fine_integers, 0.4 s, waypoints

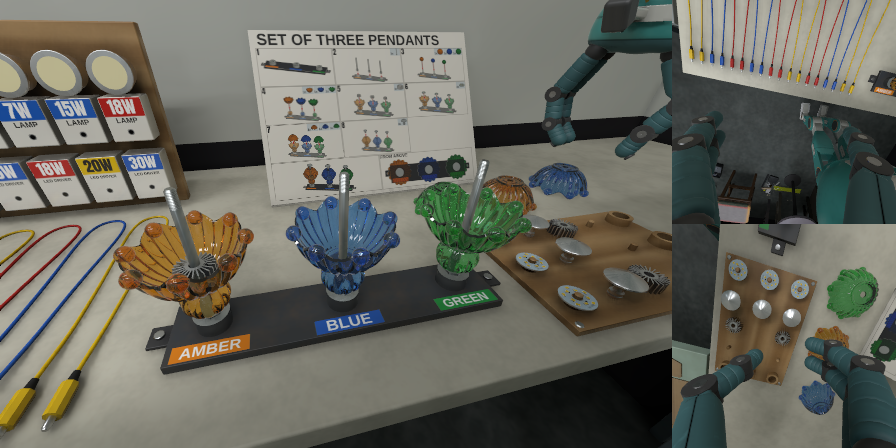R 418 -422 150, -1 1 -100, 97 24 -1, 45, tips 0 -32 145, 12 31 146, -12 31 147. L 335 372 292, 0 0 -100, 7 -100 0, 126, tips 0 75 145, 12 -74 147, -12 -74 147. Base. Head -18 32. Camera 192 -27 242, 80 -26 -53, -31 -95 0
41847,-42204,15009,-19241,-24664,-23,4528,0,-3170,14512,1151,3079,14635,-1151,3056,14652,33496,37181,29206,31383,1096,-32,12610,0,7514,14545,1151,-7406,14654,-1151,-7406,14654,0,0,0,-3117,5633

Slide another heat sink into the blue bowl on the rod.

41836,-44912,7823,-18387,-25407,-2,4563,0,-3150,14508,1151,3032,14628,-1152,3044,14644,33522,37181,29212,31387,1095,-39,12610,0,7514,14544,1152,-7406,14654,-1151,-7406,14654,9,-25,-2,-3114,5631
